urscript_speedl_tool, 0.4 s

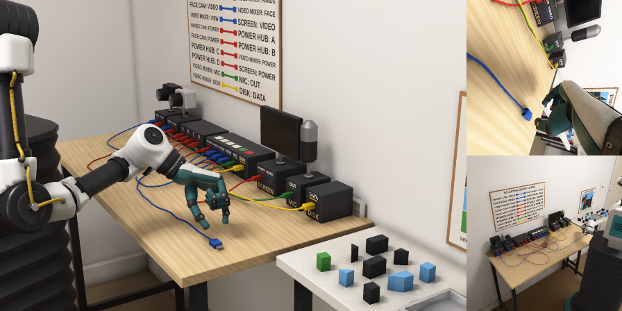R -54 546 1226, 30 82 -48, 86 -1 50, 19, tips 15 23 124, 15 70 126, 7 43 74, -10 41 66, -21 40 59. Base. Camera 600, -1 31 95, 100 3 0

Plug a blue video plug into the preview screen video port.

speedl(in_tool([0.007, -0.005, 0.020, 0.01, -0.01, 0.01]), a=5)
rq_move(206)
set_thumb([0.000, 0.000, 0.000])
set_index([0.000, 0.000, 0.000])
set_middle([0.000, 0.000, 0.000])
set_ring([0.000, 0.000, 0.000])
set_little([0.000, 0.000, 0.000])
set_base([0.000, 0.000, 0.000])
